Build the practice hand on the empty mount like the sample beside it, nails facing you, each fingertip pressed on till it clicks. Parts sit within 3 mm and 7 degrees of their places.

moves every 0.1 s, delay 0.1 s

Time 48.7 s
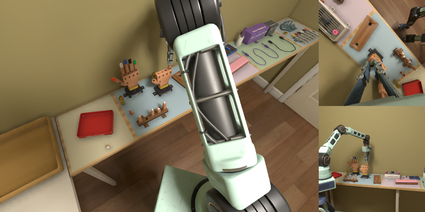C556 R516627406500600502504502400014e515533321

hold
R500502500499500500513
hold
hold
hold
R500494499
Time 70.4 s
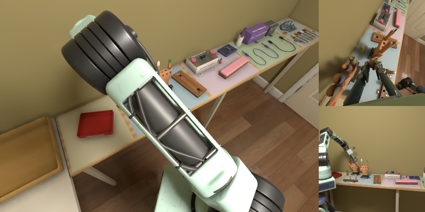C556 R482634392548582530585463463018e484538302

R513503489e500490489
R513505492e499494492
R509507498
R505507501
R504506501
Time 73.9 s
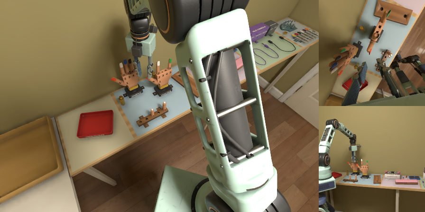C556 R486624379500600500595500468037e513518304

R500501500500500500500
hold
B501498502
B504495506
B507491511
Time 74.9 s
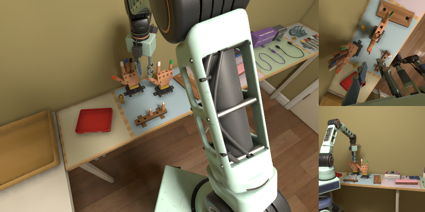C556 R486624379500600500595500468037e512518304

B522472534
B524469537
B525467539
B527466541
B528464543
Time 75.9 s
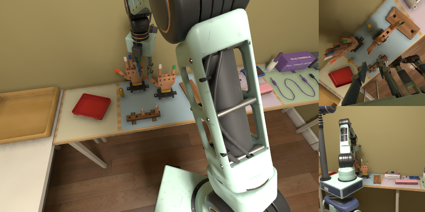C556 R486624379500600500595500468037e511518304

B527465542
B525467540
B524468538
B523470535
B521472532
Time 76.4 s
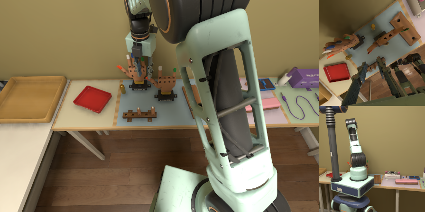C556 R486624379500600500595500468037e512518304

B519475529
R500500500 B516479526
B514482522
B511485518
B508488514
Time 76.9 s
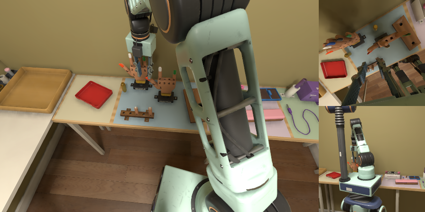C556 R486624379500600500595500468037e512518304

B505492509
B503496504
hold
hold
hold
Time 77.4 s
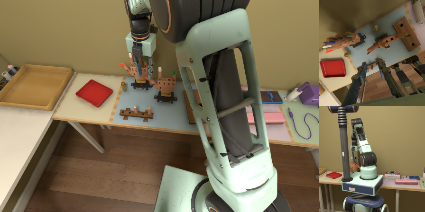C556 R486624379500600500595500468037e513518304

hold
R500498500
R502488500
R506477500
R519472499500497500500
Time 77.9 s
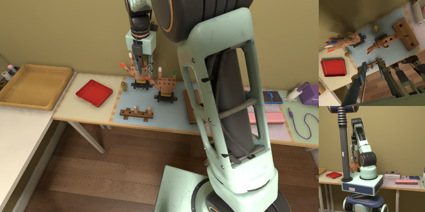C556 R487621379500600500595500468037e514517303

R533476498500493500500
R547490498500489500500
R555505498500486500500
R559513497500483499500
R559514497500481499500
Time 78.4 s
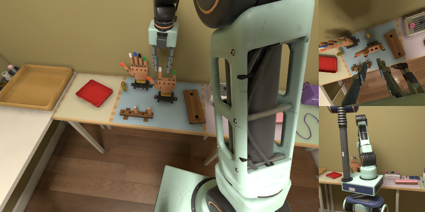C556 R509615378500600501599500487037e524511299

R559514497500480500500
R560515498500480500497
R559515497500479499497
R558515497500478499500
R559515497500477499500
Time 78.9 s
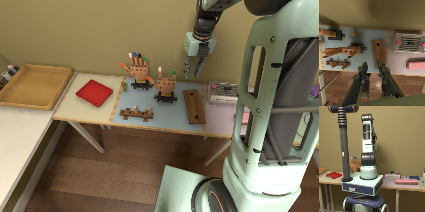C556 R542623377499600500597500525034e537509301

R559515497500477499500
R558514497500477499500
R559514497500477499500e525508509
R559515498501477499500e526509509
R559515497501478499500e529511508
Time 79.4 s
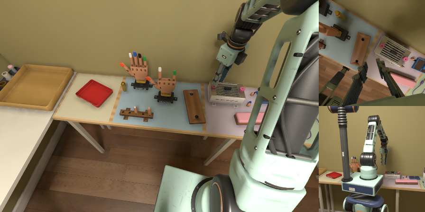C556 R574631375500600500577500563034e552513305

R559514497500479499500e532513508
R559514497500479500500e533515507
R558515497501480500500
R558516497501482499500
R556521497501484499500
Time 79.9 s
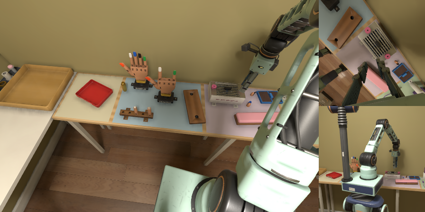C556 R606639374499600500547501588034e570520309

R550529498500486499500
R537540498500490499500
R522547499501494499500
R509541500
R502529500
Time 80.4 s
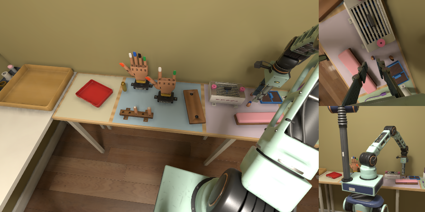C556 R627659373499600500529500596034e587535314

R499514500
hold
hold
hold
hold
R500507502499502500500
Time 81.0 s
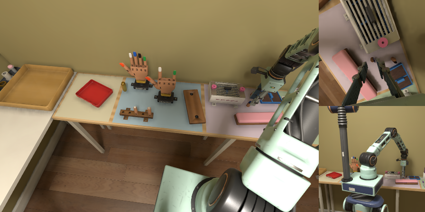C556 R627664373500600500529499596034e588539316

R501515503499503500500
R501521503
R500520501500501500500
R499516500
R500511500
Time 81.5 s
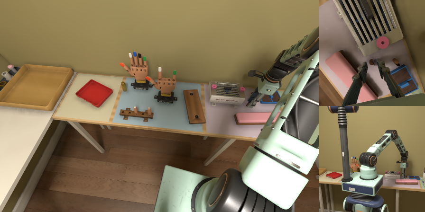C556 R627672374500600499532501595034e590545319

R500505500
hold
R500500500
hold
R500500500500500500466
hold
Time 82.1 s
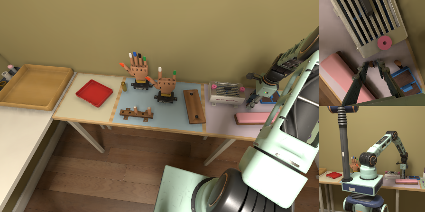C556 R627675374500600499532501595034e590547320

hold
hold
hold
hold
R500498500
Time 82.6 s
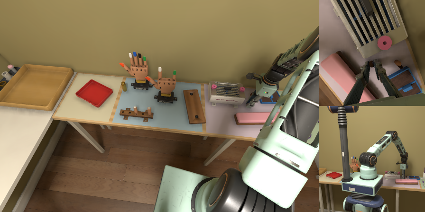C556 R627675374500600499532501595017e590547320

R500490500
R500479500500502500500
R499465500500509500500
R494455499500516500500e482472492
R481455498500523501500e473468493
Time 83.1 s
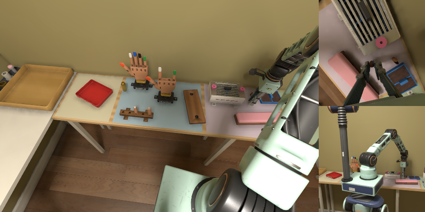C556 R627666374500600500538500593017e588541317

R466462496500527501500e467467493
R452478494499530500500
R443491492499533500500
R441499492499536501500
R441500492499538501500
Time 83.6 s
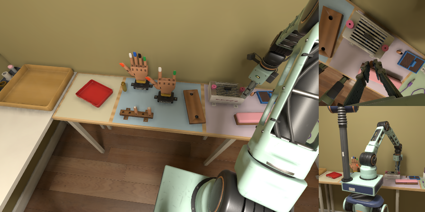C556 R606650371501600501579499561017e569525314

R440500492499539501500
R440500492499540501500
R441500492500541501500
R440500492500542500500
R440500492499541500500
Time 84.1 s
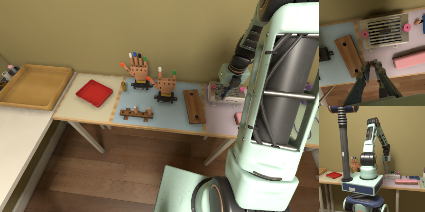C556 R574650366500600500600500491017e547517312

R440500492499541501500
R441500492500541501500
R441501492500540501500e457500487
R439501492500539501500
R440500492499537500500
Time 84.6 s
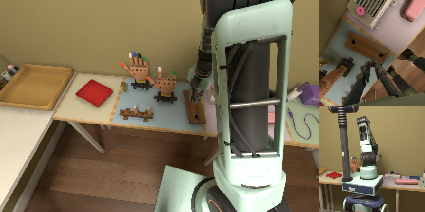C556 R541650362500600500565500424017e523515306

R440500492499535500500
R440500492500532501500
R442500492501529501500
R446500492500525501500
R459500494500518501500
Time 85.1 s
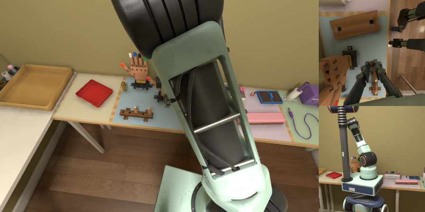C556 R509650357500600500508500400017e503518296

R473500497500512500500
R486500498
R495500499500502501500
hold
hold
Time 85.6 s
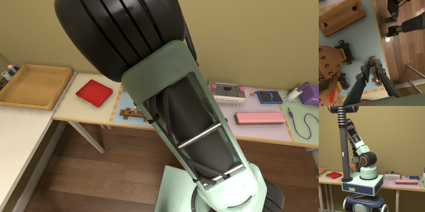C556 R495650355500600500488500401017e495520292

hold
R491503502
R483505504500501500500
R486508503
R494509501
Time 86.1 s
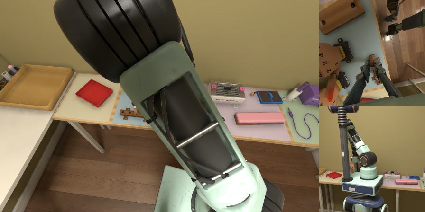C556 R492651356500600500487500401017e494521292

R500509500
R501509500
R500510499
R500512499
R501509499
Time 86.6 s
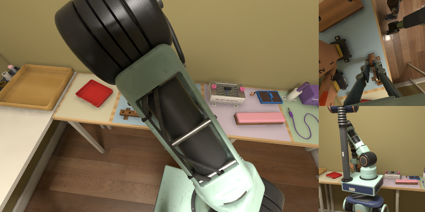C556 R490656356499600500487500401017e492524295

R501509499
hold
hold
R501500499
R501490499
R501474501e502490487
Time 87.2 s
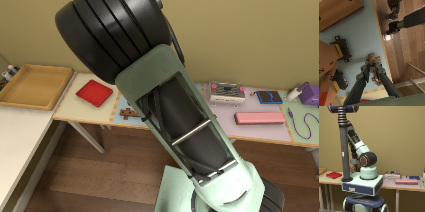C556 R490656356499600501487500401017e492524294

R503462504e506485483
R509456510
R516455517500500499500
R522455524
R525458527
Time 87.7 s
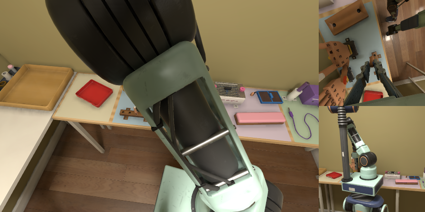C556 R494636360500600501487501401017e497516288

R525462527
R524464526501501500500
R519472520
R513482513
R506492506
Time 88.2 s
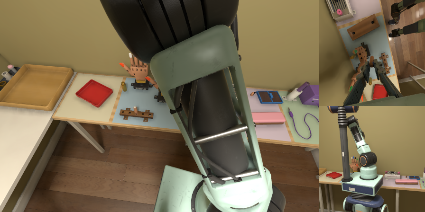C556 R507615374500600501486501401017e506514292

R501498502
hold
hold
hold
R501501510
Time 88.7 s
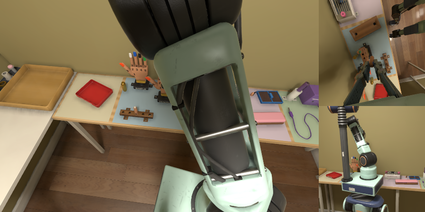C556 R508613375500600501486501401017e506514292

R502502520500499500500
R502505526
R502506525
R501507515
R500508505
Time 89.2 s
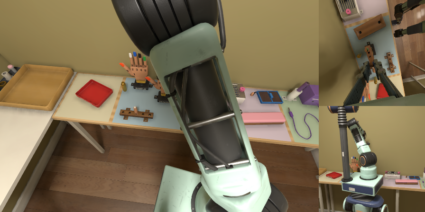C556 R509615385500600501487501401017e505520301

R500508500
R500508500
R500509500
R500509500
hold
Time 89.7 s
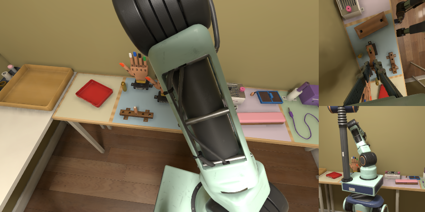C556 R509620386500600501487501401017e504521303

R500502500
hold
hold
R500502500500500500513
hold
hold
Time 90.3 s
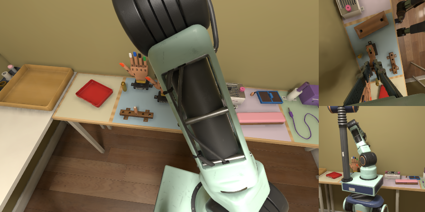C556 R509621387500600502487502401019e504522304

hold
hold
hold
R500495500
R500486499
R500477499e501495494
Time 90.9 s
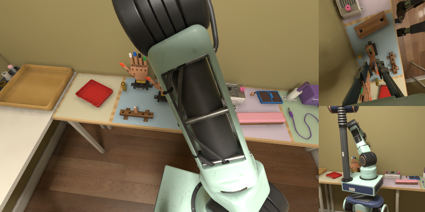C556 R509620386500600502487501401030e504522303

R500473500e501494494
R504475501500496500500e505494495
R513481500500491499500
R524492501500485499500
R535505501500479499500
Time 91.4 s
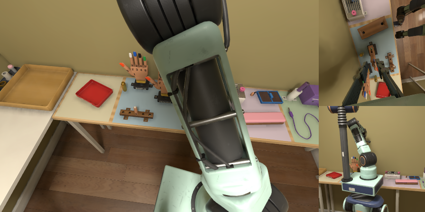C556 R512608386500600502493502400030e507518300

R545516502500472498500
R551520502499466497500
R553521502499461497500
R555521501499458497500
R555521501499456497500
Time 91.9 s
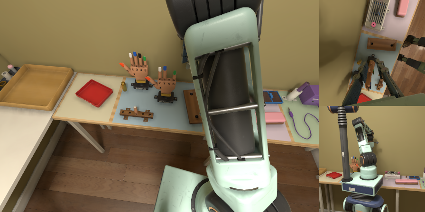C556 R536615387503600501548500412030e518517305

R555521501499453496500
R554521502498452496500
R554521502497451496500e527507514
R554521502497451496500
R554521502497450496500
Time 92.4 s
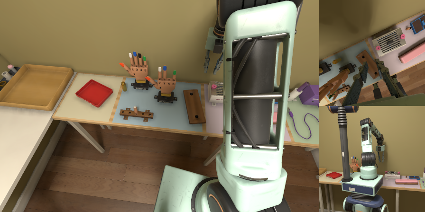C556 R565627388507600502598494481030e534519313

R555520502497450496500
R555521501496451495500
R554520501495453495500
R553521501495454496500
R555521502495455496500
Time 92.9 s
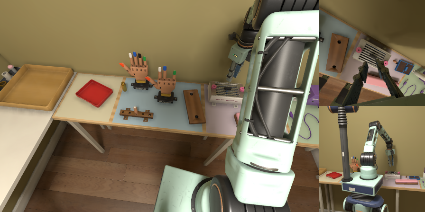C556 R595639389512599502574490567030e554526319

R554521502495458496500
R553520502496461496500e535522505
R553520502496464497500e534525504
R546523501496469497500
R533528501497475497500
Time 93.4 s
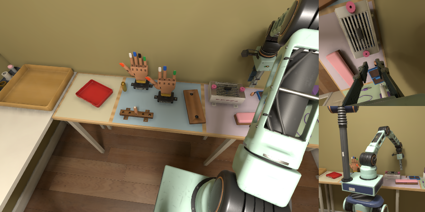C556 R625650391516599503506496600030e575538323

R519528501498484498500
R509525501499493499500
R504518501
hold
R500501500
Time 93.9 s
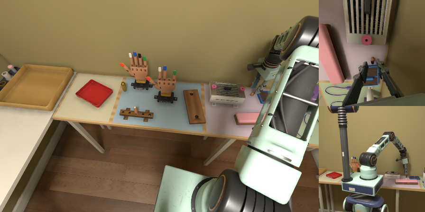C556 R635664391517599503480501598030e584550325

hold
hold
hold
R500507502
R501515504
R503521503
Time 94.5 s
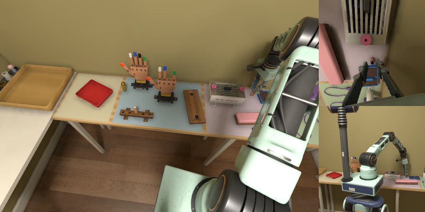C556 R635665392517598503480500598030e584550326

R504522502
R504518501
R502512500
R501505500
hold
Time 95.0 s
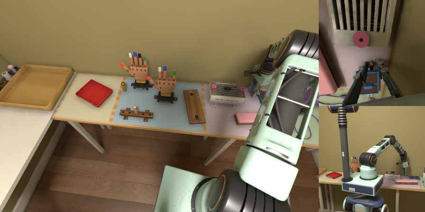C556 R637675392517598503480501598030e586558328

hold
hold
R500500500500500500470
hold
hold
hold
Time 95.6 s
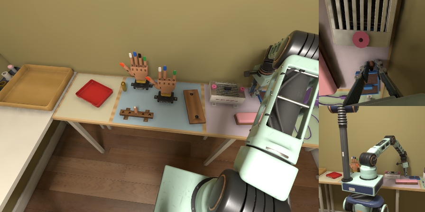C556 R637675392517598503480500598017e586558328

hold
hold
R500494500
R500484500
R498470500500502500500
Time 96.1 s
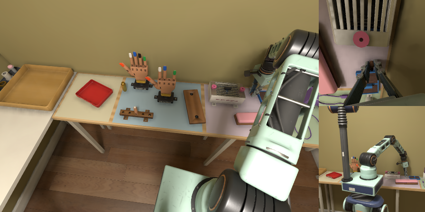C556 R637673392517598503480500598015e586558327

R496457499500504500500
R487451498500506500500
R473452496500507501500
R459462493499507501500
R448474492499508501500
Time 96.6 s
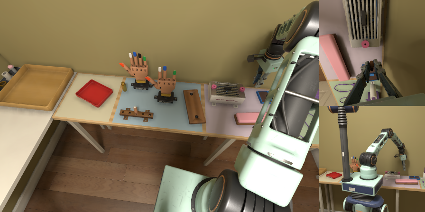C556 R629650391517598503489499599015e580542323

R442483490499509501500e462471494
R441486490499510501500
R440487490499510502500
R440487490499510501500
R440487490499511501500
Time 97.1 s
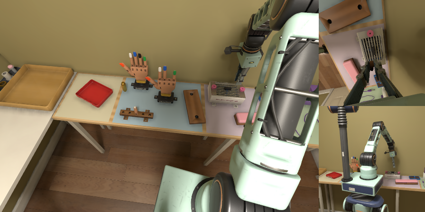C556 R597641385516599500507499600015e561525318

R441486491499511501500
R441486491500511501500
R441487490500511501500
R440487490499511501500
R440486491499512502500
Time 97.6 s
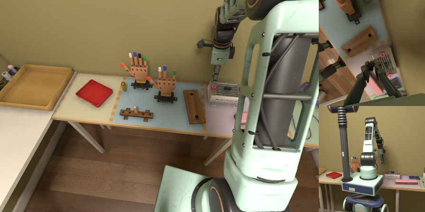C556 R565633380515599497528499596015e544516311

R441486490499512501500e474494489
R441486490499511501500e474495489
R440487490499511501500
R441487491499512501500
R441486490500512500500
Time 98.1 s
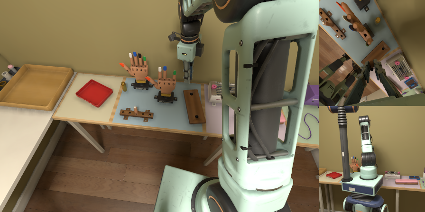C556 R529625374513599492550500586015e528513303

R440486490500511500500
R441487490499511500500
R440487490499511501500
R440487490499510501500
R441487490499510500500
